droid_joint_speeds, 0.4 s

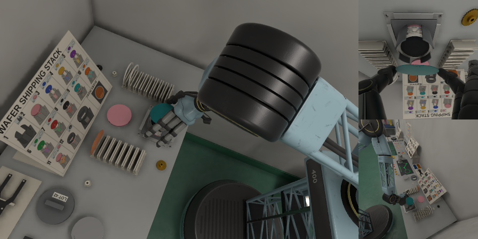R joints 2 61 -39 130 -43 -55 -45, 571 -300 136, 56 -10 -82, 26 96 7, 97, tips 0 -63 176, 30 116 164, 0 56 178, -30 116 164. Torso joints 747. Camera 640 159 1008, -13 -45 -88, -98 -9 19

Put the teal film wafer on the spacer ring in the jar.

[-0.01, 0.18, 0.00, -0.06, 0.09, -0.10, -0.22, 0.46, 0.000, 0.000, 0.000, 0.000, 0.000, 0.000, 0.000, 0.000, 0.000, 0.000, 0.000, 0.000, 0.000]
